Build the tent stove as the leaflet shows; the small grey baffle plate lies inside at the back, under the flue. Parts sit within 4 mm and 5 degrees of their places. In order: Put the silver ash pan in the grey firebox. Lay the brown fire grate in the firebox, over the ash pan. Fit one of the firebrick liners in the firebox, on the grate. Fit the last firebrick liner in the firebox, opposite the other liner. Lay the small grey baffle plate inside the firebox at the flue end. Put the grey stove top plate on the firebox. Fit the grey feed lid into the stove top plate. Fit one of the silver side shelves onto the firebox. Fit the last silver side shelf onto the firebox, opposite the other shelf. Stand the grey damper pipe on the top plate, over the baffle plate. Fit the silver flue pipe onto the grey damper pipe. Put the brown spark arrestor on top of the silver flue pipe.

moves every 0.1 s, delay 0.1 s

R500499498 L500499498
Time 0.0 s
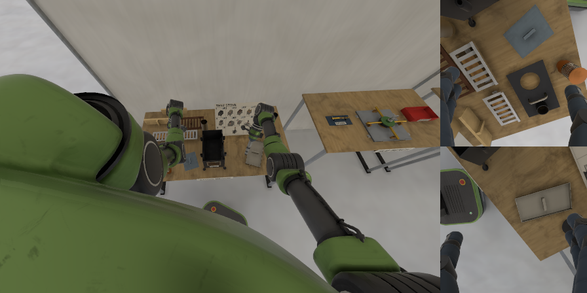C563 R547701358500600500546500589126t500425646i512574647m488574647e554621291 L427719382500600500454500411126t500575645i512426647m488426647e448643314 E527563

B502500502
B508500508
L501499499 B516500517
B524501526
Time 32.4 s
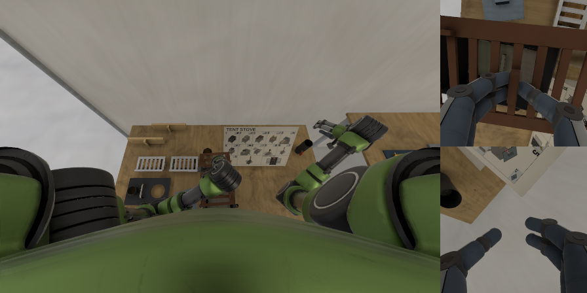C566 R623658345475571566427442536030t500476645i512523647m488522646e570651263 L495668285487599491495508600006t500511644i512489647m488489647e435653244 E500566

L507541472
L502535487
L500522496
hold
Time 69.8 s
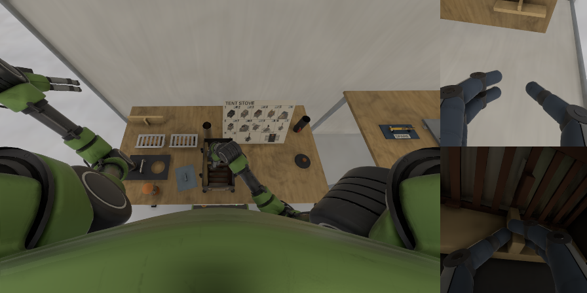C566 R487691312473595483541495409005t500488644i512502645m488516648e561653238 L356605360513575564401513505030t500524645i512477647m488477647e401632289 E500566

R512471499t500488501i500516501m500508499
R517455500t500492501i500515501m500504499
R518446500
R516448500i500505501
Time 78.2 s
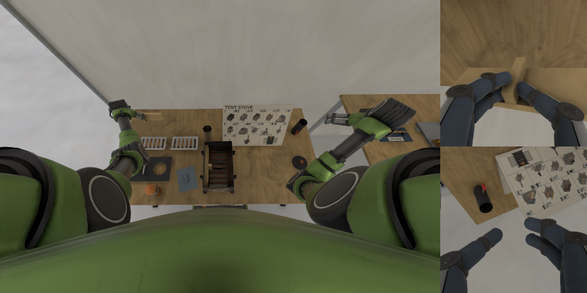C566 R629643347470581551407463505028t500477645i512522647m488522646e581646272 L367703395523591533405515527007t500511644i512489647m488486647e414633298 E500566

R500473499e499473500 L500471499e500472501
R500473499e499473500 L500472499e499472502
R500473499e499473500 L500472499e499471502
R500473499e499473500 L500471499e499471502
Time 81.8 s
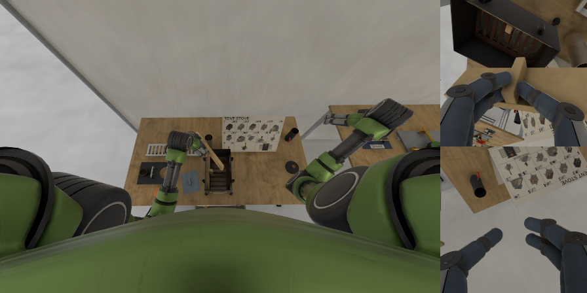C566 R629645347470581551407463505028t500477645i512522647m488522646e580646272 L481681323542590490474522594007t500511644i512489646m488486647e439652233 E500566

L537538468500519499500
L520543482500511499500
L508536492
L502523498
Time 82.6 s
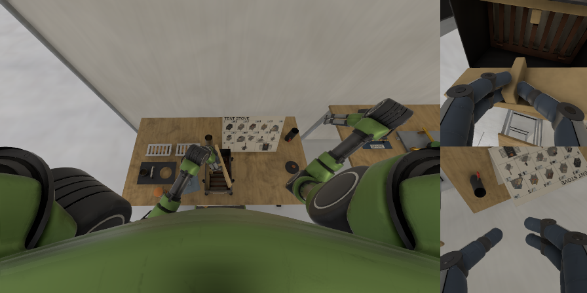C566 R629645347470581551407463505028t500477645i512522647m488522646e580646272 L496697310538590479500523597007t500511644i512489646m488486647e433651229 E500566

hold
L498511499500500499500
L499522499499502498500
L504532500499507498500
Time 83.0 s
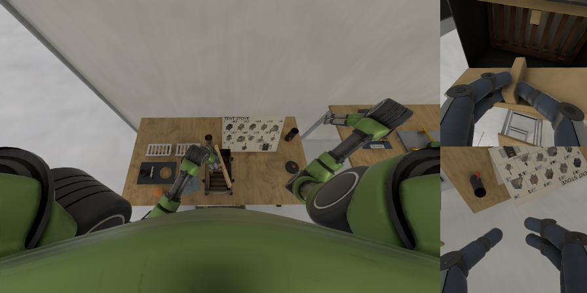C566 R629645347470581551407463505028t500477645i512522647m488522646e580646272 L496698310539590479500522597007t500511644i512489646m488486647e433651229 E500566

L511533502500513499500
L517534504500518499500
L520534505500521500500t500477489i500524487m500530483
L520532504500519500500
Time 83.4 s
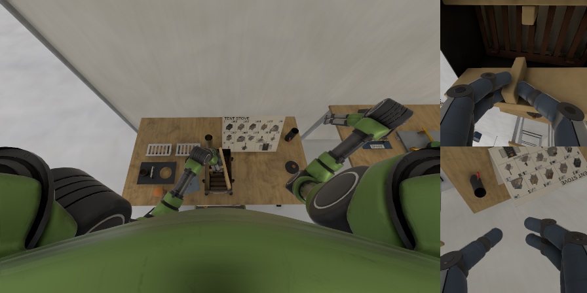C566 R629645347470581551407463505028t500477645i512522647m488522646e580646272 L500710311536589473514524596007t500511644i512489646m488486647e435652232 E500566

L517528503501515500500
L512525501
L508523500501504499500
L505521499
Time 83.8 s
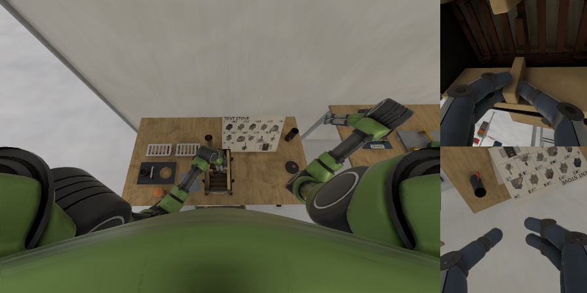C566 R629645347470581551407463505028t500477645i512522647m488522646e580646272 L505720312531589468530523593007t500512645i512489646m488487647e438653240 E500566

L503519499
L501517499
L500515500
L500510500
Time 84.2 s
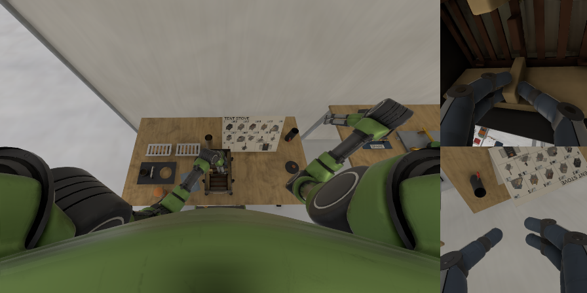C566 R629645347470581551407463505028t500477645i512522647m488522646e580646272 L507727312531589468530523592007t500512644i512489646m488487647e440653242 E500566

hold
hold
hold
Lt500482492i500518491m500523488
L500498499t500494498i500506498m500508497
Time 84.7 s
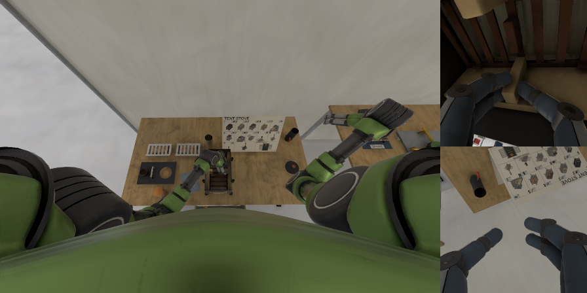C566 R629645347470581551407463505028t500477645i512522647m488522646e580646272 L507729312531589468530522593007t500512644i512489646m488487647e440653242 E500566

Lt500501500i500499500m500499500
L499496499t500502500i500498500m500498500
L495487499t500503500i500496500m500498500
L490476499t500504500i500495500m500497499
L484459499t500509500i500490500m500493499
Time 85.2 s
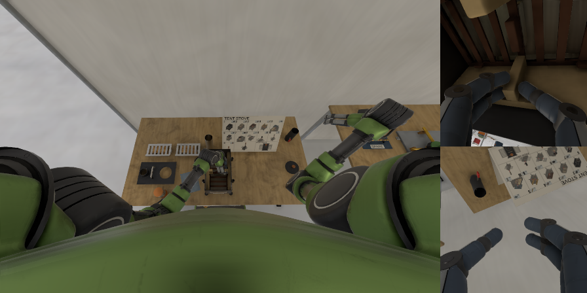C566 R629645347470581551407463505028t500477645i512522647m488522646e580646272 L506726312531589468530523593013t500515645i512486647m488483648e440653242 E500566

L482448499t500507501i500492500m500494499
L483446499i500495500m500496500
L486454499m500499500
L491471499t500501500
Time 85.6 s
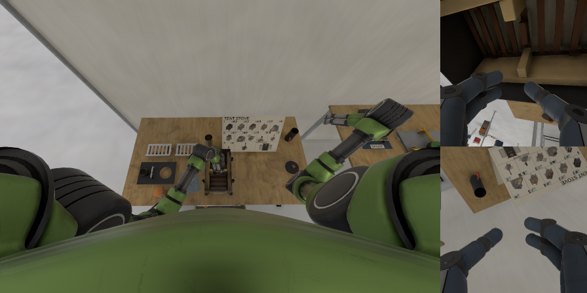C566 R629645347470581551407463505028t500477645i512522647m488522646e580646272 L501710312532589468530522593027t500522645i512478647m488478647e438653238 E500566

L495486499
hold
hold
hold
hold
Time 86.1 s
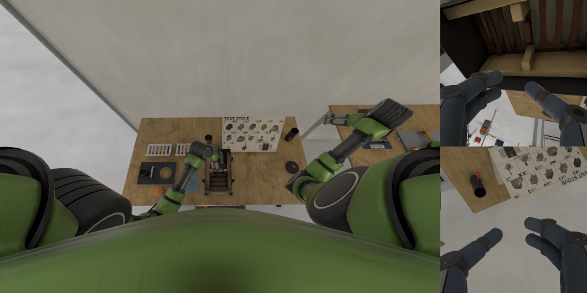C566 R629645347470581551407463505028t500477645i512522647m488522646e580646272 L499705312531589468531523592028t500523645i512478647m488478647e438653236 E500566

hold
hold
L499500499
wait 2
L490495499497492502500t500505500i500495500m500495500
L481491498495484503500
L469488497492473505500m500496500
L461489496491466507500
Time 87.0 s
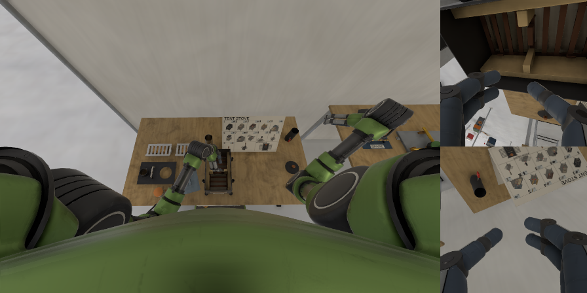C566 R629645347470581551407463505028t500477645i512522647m488522646e580646272 L496704312533589468520527594036t500527645i512474647m488474647e437653235 E500566

L457493495489461508500
L456496495489459509500
L457501494489458509500
L458505493490458510500
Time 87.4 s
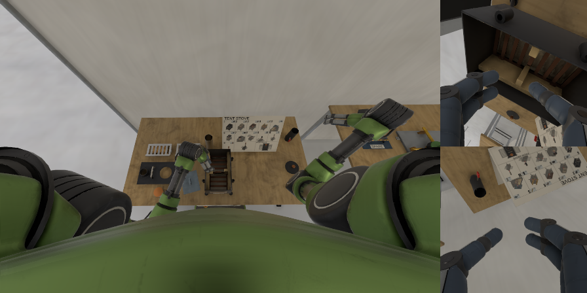C566 R629645347470581551407463505028t500477645i512522647m488522646e580646272 L482701311538588473476538589038t500528645i512473647m488473647e437652230 E500566

L460510491491458510500
L461514490491459511500
L462518489492459511500
L463521489492459512500
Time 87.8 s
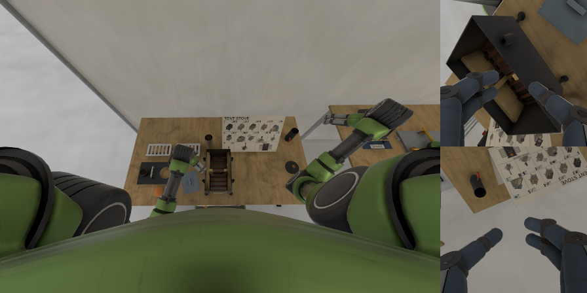C566 R629645347470581551407463505028t500477645i512522647m488522646e580646272 L471704309540590481438541567038t500528645i512473647m488473647e437650224 E500566

L464526488494459513500
L464531487495459515500
L466538486496460517500
L467547486497461518500
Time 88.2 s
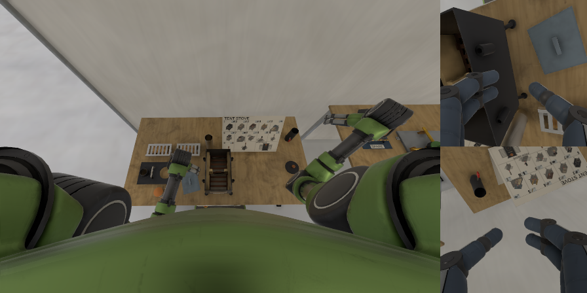C566 R629645347470581551407463505028t500477645i512522647m488522646e580646272 L457714305531595493408532521038t500528645i512473647m488473647e437650221 E500566

L470560486499465520500
L473570487500469520500
L480573489500478516500
L487568493501486510500
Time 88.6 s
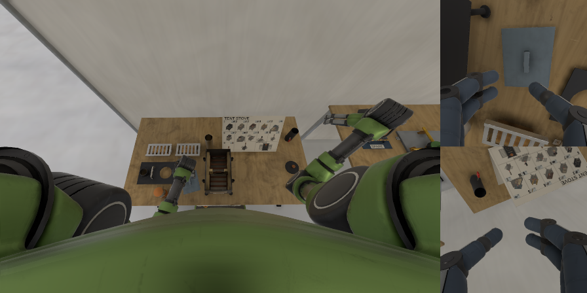C566 R629645347470581551407463505028t500477645i512522647m488522646e580646273 L447734301511599500402511481038t500528645i512473647m488473647e437650224 E500566

L493554496
L497539498
L499522498
hold
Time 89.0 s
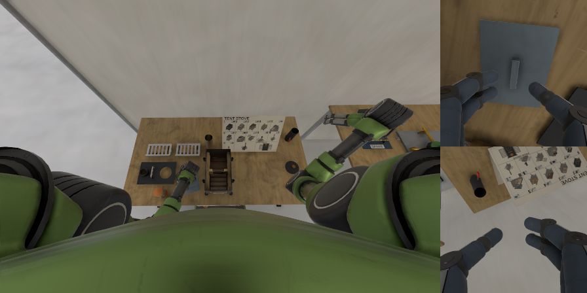C566 R629645347470581551407463505028t500477645i512522647m488522646e580646272 L444752300505600501404505473038t500528645i512473647m488473647e439652231 E500566

hold
hold
hold
L500508500t500495500i500505500m500505500
L500516500
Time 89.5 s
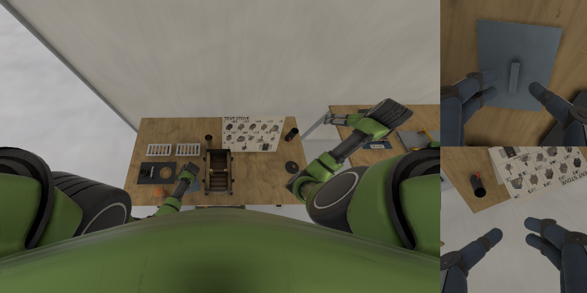C566 R629645347470581551407463505028t500477645i512522647m488522646e580646272 L444754300505600501404505473038t500528645i512473647m488473647e439652232 E500566

L501521500500501500500t500495500i500505500m500505500
L501521500t500497499i500503499m500503499
L500514500t500489496i500509497m500509497
L500507500t500497499i500503499m500503499
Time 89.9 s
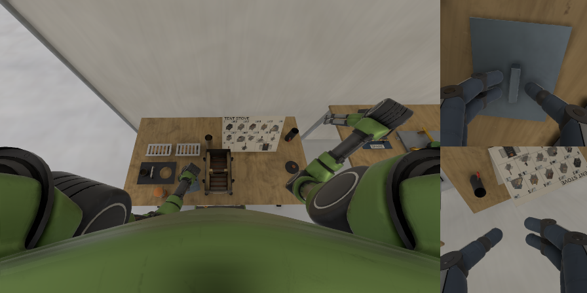C566 R629645347470581551407463505028t500477645i512522647m488522646e580646272 L445759300505600501404505474027t500523645i512478647m488478647e440653236 E500566

L499502499t500491497i500507498m500507498
Lt500505502i500497501m500497501
R499499499 Li500497502m500497502
Lt500506503m500496502
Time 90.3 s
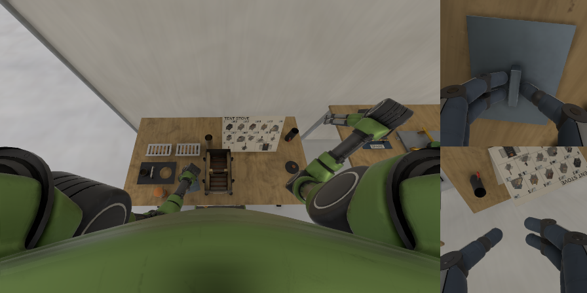C566 R629645347470581551407463505028t500477645i512522647m488522646e580646272 L445761300505600501404505474017t500517644i512483645m488483645e440653237 E500566

Lt500498501i500503501m500503501
Li500505500
Lt500495500i500506500m500505500
Lt500495500i500505500m500505500
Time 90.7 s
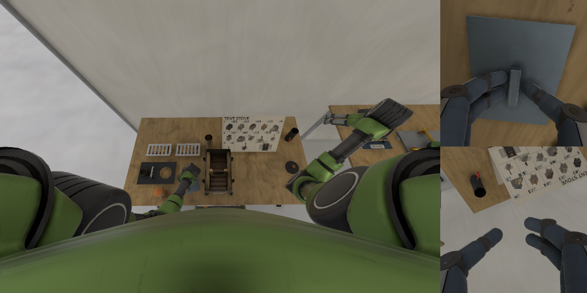C566 R629645347470581551407463505028t500477645i512522647m488522646e580646272 L445761300505600501404505474017t500518645i512484647m488484647e440653237 E500566

Lt500495500i500505500m500505500
Lt500495500i500506500m500505500
Lt500501500i500501500m500505500
Lt500494498i500505498m500505498
Lt500482491i500514493m500513494
Lt500472484i500522489m500521489
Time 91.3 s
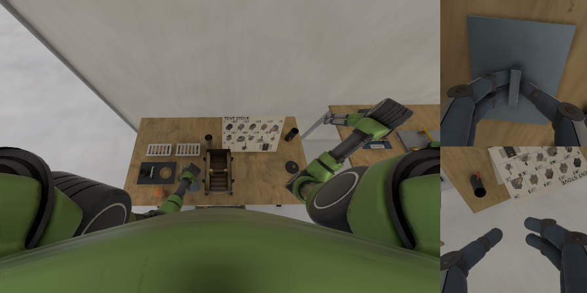C566 R629645347470581551407463505028t500477645i512522647m488522646e580646272 L445761300505600501404505474009t500515646i512488647m488488647e440653237 E500566

L499496499t500471482i500524487m500523488
L500489500t500472483
L500480500m500523488
L500473500t500473484
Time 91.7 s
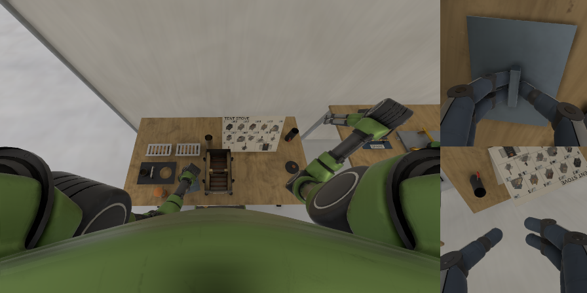C566 R629645347470581551407463505028t500477645i512522647m488522646e580646272 L445761299505600501404505474006t500512644i512489646m488489646e440653236 E500566

L500475500
L499481499
hold
hold
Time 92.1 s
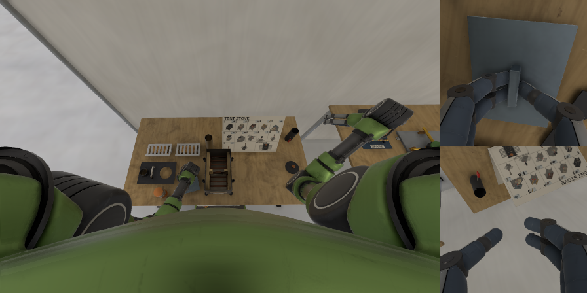C566 R629645347470581551407463505028t500477645i512522647m488522646e580646272 L445753300505600501404505474006t500512644i512489646m488489646e439652232 E500566

hold
hold
L500486505500501499500
L501472510501503497500
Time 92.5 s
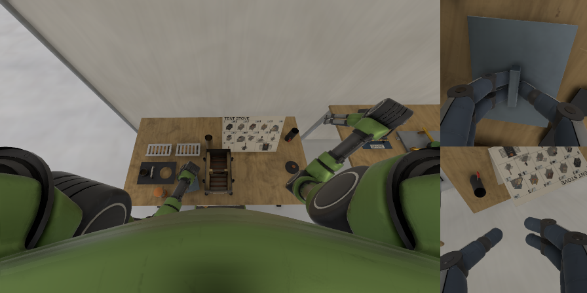C566 R629645347470581551407463505028t500477645i512522647m488522646e580646272 L445752300505600501404505474006t500512644i512489646m488489646e439652232 E500566

L501451518501506497500
L501436522501509497500
L503425526501512499500
L506421527500516499500
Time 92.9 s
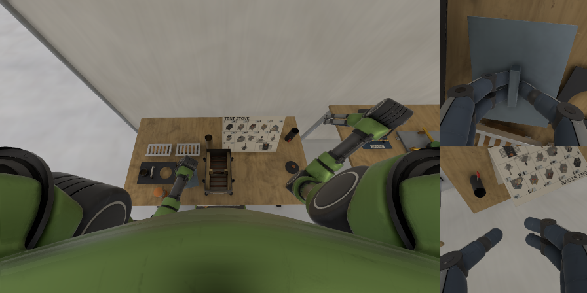C566 R629645347470581551407463505028t500477645i512522647m488522646e580646272 L445737306508600501402508481006t500512644i512489646m488489646e439652229 E500566

L511423526500521500500
L517427524500526500500
L523439521501530500500
L527451517500532499500
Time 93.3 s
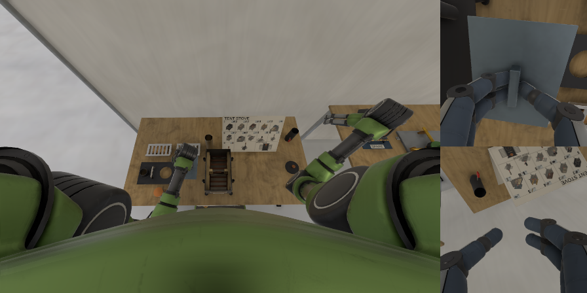C566 R629645347470581551407463505028t500477645i512522647m488522646e580646272 L449712314509600499401509506006t500512644i512489646m488489646e438652230 E500566

L530463513500534500500
L532471511500534500500
L533476510500534500500
L533480509500534499500
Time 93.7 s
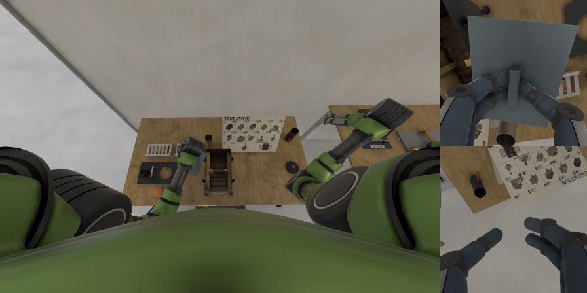C566 R629645347470581551407463505028t500477645i512522647m488522646e580646272 L460699319508600496410508543006t500512644i512489646m488489646e438652234 E500566

L534482508500534499500
L535484508500534499500t500474485i500525487m500524487
L536486507500534499500
L537487506500534499500
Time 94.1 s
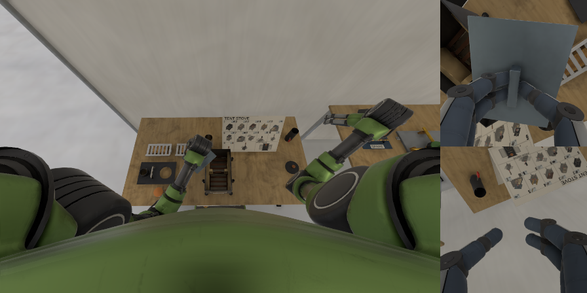C566 R629645347470581551407463505028t500477645i512522647m488522646e580646272 L471694322506600493434509575006t500512644i512489646m488489646e438653238 E500566

L538489506501534499500
L538493505501534500500
L539499505501534499500
L539508504500533499500
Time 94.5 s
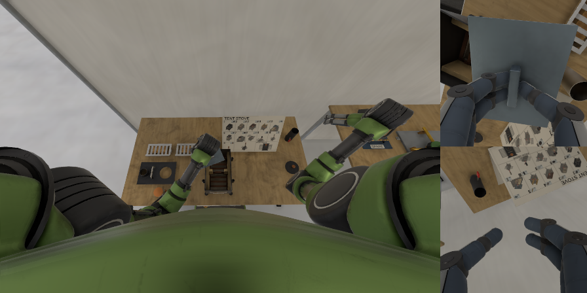C566 R629645347470581551407463505028t500477645i512522647m488522646e580646272 L484691325503600491468509594006t500512644i512489646m488489646e440653243 E500566

L533525504500527499500
L524539503500520499500
L513542500
L504534499
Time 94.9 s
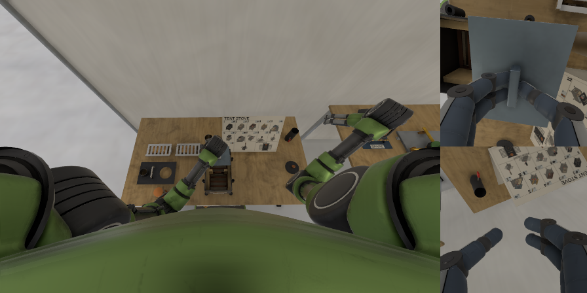C566 R629645347470581551407463505028t500477645i512522647m488522646e580646272 L495700326500600491498509600006t500512644i512489646m488489646e442654246 E500566

L499520498
hold
hold
L499499499
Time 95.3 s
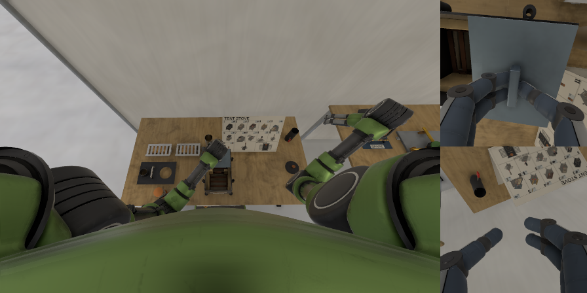C566 R629645347470581551407463505028t500477645i512522647m488522646e580646272 L495708326501600491500509600006t500512644i512489646m488489646e442654246 E500566

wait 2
L499501499
L499505498500501500500
L499513498
L499519498
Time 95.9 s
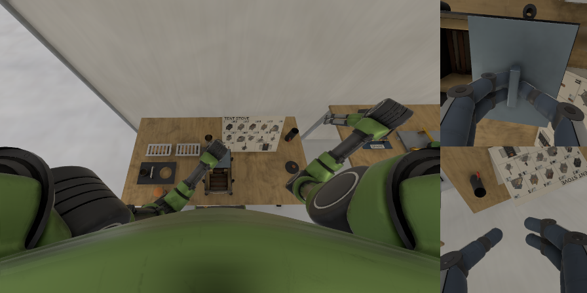C566 R629645347470581551407463505028t500477645i512522647m488522646e580646272 L495708326501600491500509600006t500512644i512489646m488489646e442654245 E500566

L499524499
L499525499
L499521499
L499516499
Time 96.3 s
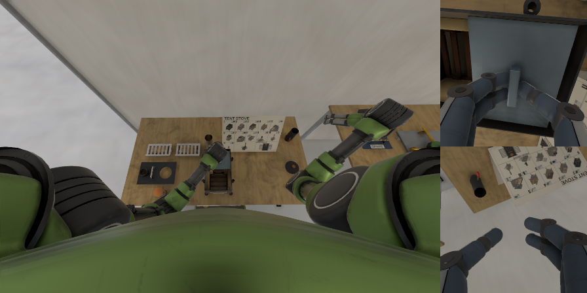C566 R629645347470581551407463505028t500477645i512522647m488522646e580646272 L495717326500600490501510600006t500512644i512489646m488489646e442653246 E500566

hold
L499503499
hold
hold
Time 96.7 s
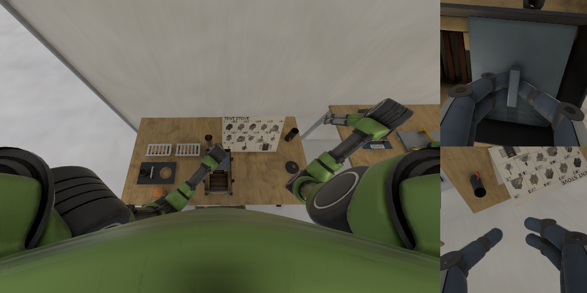C566 R629645347470581551407463505028t500477645i512522647m488522646e580646272 L495721326500600491501509600006t500512644i512489646m488489646e442654246 E500566

Lt500480490i500519491m500519490
L499497499t500493497i500507497m500507497
Lt500501500i500499500m500499500
L499494499t500502500i500498500m500498500
L499482499t500503500i500497500m500497500
L499467499t500503500i500496500m500496500
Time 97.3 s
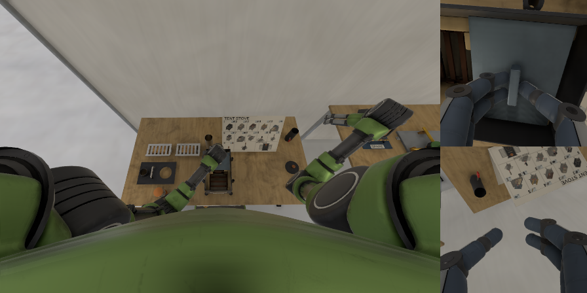C566 R629645347470581551407463505028t500477645i512522647m488522646e580646272 L495720326500600491501509600011t500515645i512487647m488487647e442654246 E500566

L500458499t500510500i500490500m500490500
L500458499t500508501
L499470499500500501500i500494500m500494500
L499484499
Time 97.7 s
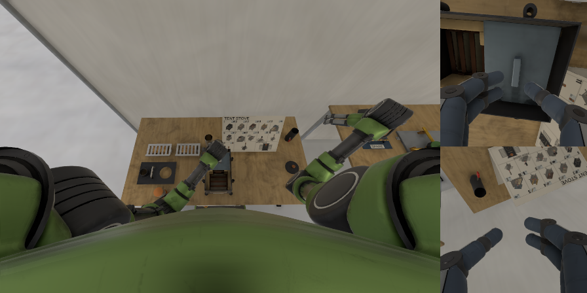C566 R629645347470581551407463505028t500477645i512522647m488522646e580646272 L495707326501600491501509600027t500523645i512478647m488478647e441654245 E500566

hold
hold
hold
L486497500501497500500t500508500i500492500m500492500
L471495501502493500500t500516500i500484500m500484500
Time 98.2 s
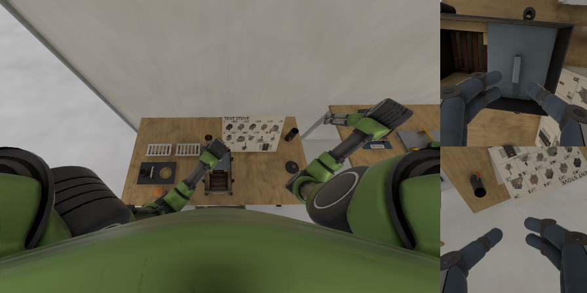C566 R629645347470581551407463505028t500477645i512522647m488522646e580646272 L495705326500600491501509600029t500524646i512477647m488477647e442654246 E500566

L448494501503486501500t500523500i500477500m500477500
L432496501502480501500t500526500i500473500m500473500
L418502499500474501500t500528499i500472499m500472499
L411507497498470501500t500520499i500480499m500480499
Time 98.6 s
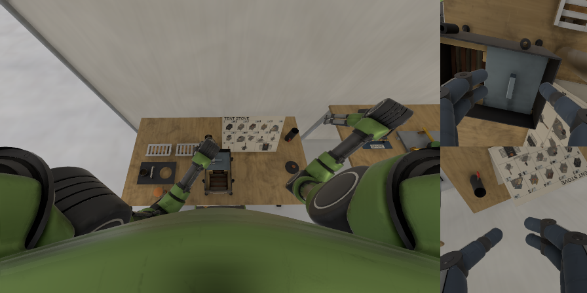C566 R629645347470581551407463505028t500477645i512522647m488522646e580646272 L482703327500600493488507599073t500546646i512456647m488456647e438653240 E500566

L408513495496467501500
L406515494496465501500t500504500
L405518492496464501500
L405518491496463501500
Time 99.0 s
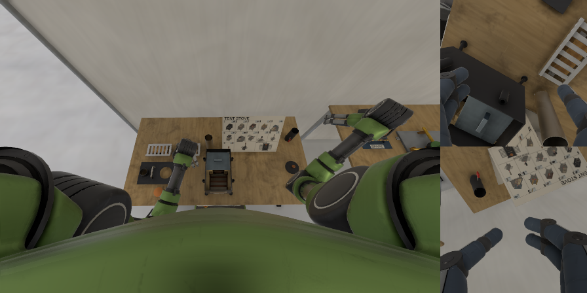C566 R629645347470581551407463505028t500477645i512522647m488522646e580646273 L452707326503599490454510588112t500566645i512436647m488436647e440652232 E500566

L405520489497463501500
L405520489498463501500
L404521488500464501500
L405521488501465501500
